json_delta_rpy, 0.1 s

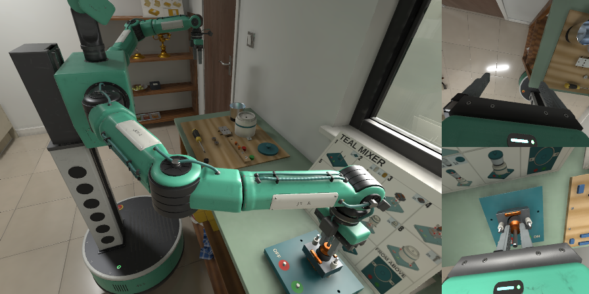R 571 -740 117, -1 -2 -100, 1 -100 2, 20. L 553 457 313, 0 0 -100, 0 -100 0, 110. Base. Camera 183 -943 647, 30 77 -57, 94 -35 3

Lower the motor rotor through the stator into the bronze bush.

{"right": {"position": {"x": -0.1, "y": -0.3, "z": -0.5}, "grip": 0.13}}
